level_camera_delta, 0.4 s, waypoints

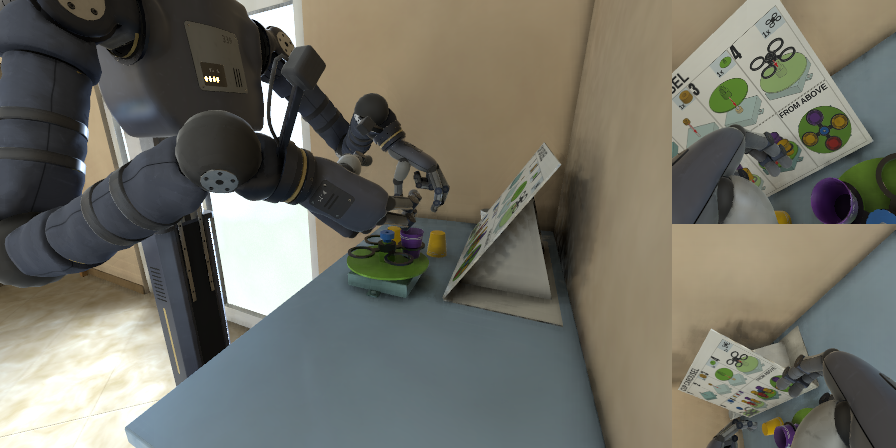R 65 78 425, 47 0 88, 68 64 -36, 64, tips 15 7 124, 24 86 125, 6 86 125, -10 40 66, -21 39 60. L 169 175 670, 1 100 1, -92 1 39, 55, tips 15 -12 125, 24 -83 125, 6 -82 125, -10 -40 66, -21 -39 59. Base. Camera 336, -1 30 95, 100 4 0

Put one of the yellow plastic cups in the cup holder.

R500500501500500500501t500500500i500500500m500500500r500500500l500500500 L568507582498474501501t500501500i500500500r500500500l500500500 B500500500
